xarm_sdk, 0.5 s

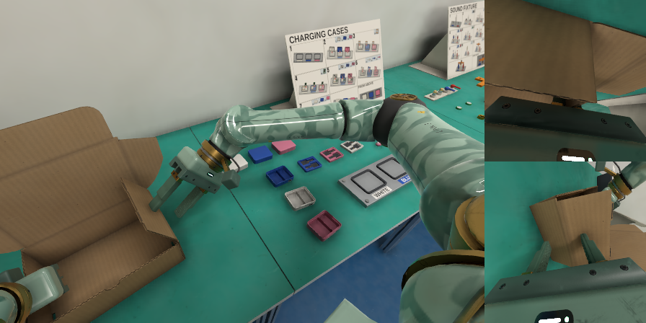R 490 -97 83, 1 83 -56, 1 56 83, 58. L 510 147 24, 56 0 -83, 1 100 0, 3. Base. Camera 189 -50 467, 57 -44 -69, -61 -79 0
right.set_servo_cartesian([490.1, -97.0, 83.0, 124.4, -0.1, 179.1])
right.set_gripper_position(451)
left.set_servo_cartesian([510.5, 146.7, 24.3, 179.7, 34.4, 179.5])
left.set_gripper_position(20)
base.move(0.0, 0.0, 0.0)

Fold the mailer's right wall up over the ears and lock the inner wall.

right.set_servo_cartesian([495.1, -67.3, 75.5, 157.3, 1.7, 179.3])
right.set_gripper_position(387)
left.set_servo_cartesian([510.2, 145.9, 16.8, 179.3, 35.0, 179.3])
left.set_gripper_position(0)
base.move(-0.1, 0.0, 0.0)
